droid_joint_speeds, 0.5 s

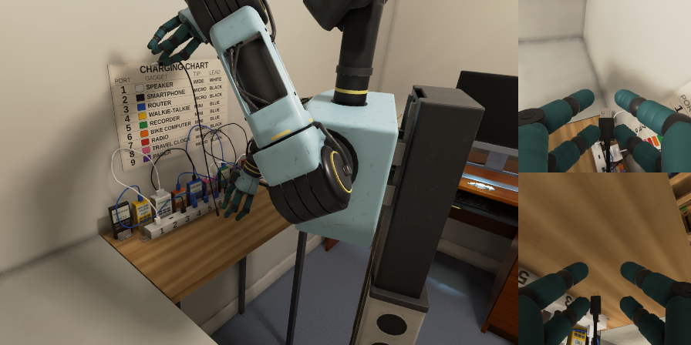R joints 65 59 -93 144 42 -72 -34, 344 -107 74, 34 23 -91, -56 83 0, 27, tips 19 -22 131, 19 22 131, -19 22 131, -19 -22 131. L joints 147 -7 -103 69 98 -110 -155, 468 5 513, 60 50 -62, 74 -64 20, 17, tips 19 16 131, 19 -17 131, -19 -11 130, -19 16 131. Torso joints 691. Base. Camera 10 636 579, 29 -86 -42, -94 -34 5

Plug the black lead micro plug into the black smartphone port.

[0.00, 0.00, 0.00, 0.00, 0.00, 0.00, 0.00, 0.75, 0.000, 0.000, 0.000, 0.000, 0.000, 0.000, 0.000, 0.000, 0.000, 0.000, 0.000, 0.000, 0.00, 0.00, 0.00, 0.00, 0.00, 0.00, 0.00, 0.85, 0.000, 0.000, 0.000, 0.000, 0.000, 0.000, 0.000, 0.000, 0.000, 0.000, 0.000, 0.000, 0.000, 0.000, 0.000, 0.000]
